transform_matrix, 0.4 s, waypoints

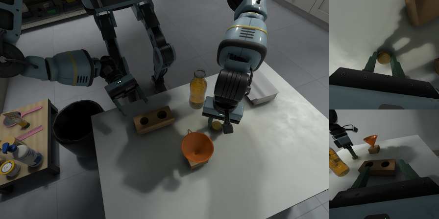R 467 -104 64, 95 25 -21, 25 -97 0, 80. L 628 142 19, 0 0 -100, -64 -77 0, 37. Base. Camera 862 -95 565, -56 14 -82, 35 93 -8
right matrix: 0.203 0.252 0.946 0.467 0.053 -0.968 0.247 -0.104 0.978 0.000 -0.210 0.064; gripper: 0.080
left matrix: 0.769 -0.640 -0.004 0.628 -0.640 -0.769 -0.001 0.142 -0.002 0.003 -1.000 0.019; gripper: 0.037
base: 0.000 0.000 0.000

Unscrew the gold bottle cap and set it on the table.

right matrix: 0.203 0.251 0.946 0.468 0.053 -0.968 0.246 -0.104 0.978 0.000 -0.210 0.065
left matrix: 0.766 -0.643 -0.004 0.628 -0.643 -0.766 0.000 0.142 -0.003 0.002 -1.000 0.012; gripper: 0.031
